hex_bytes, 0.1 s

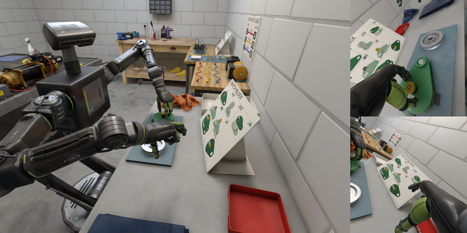R -12 392 498, 36 89 27, 71 -45 55, 96, tips 15 -12 123, 24 105 124, 6 106 125, -10 40 66, -22 39 60. L -56 501 915, -1 100 1, -61 -1 79, 55, tips 15 -12 124, 24 -81 125, 6 -82 125, -10 -40 66, -21 -39 60. Base. Camera 575, 1 50 87, 100 -2 0

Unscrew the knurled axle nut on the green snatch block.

8008008008008008000008008008008008008008008008008008008008008008008057F78057F67EF9A86DD800800800800800800800800800800800800800800800800800800
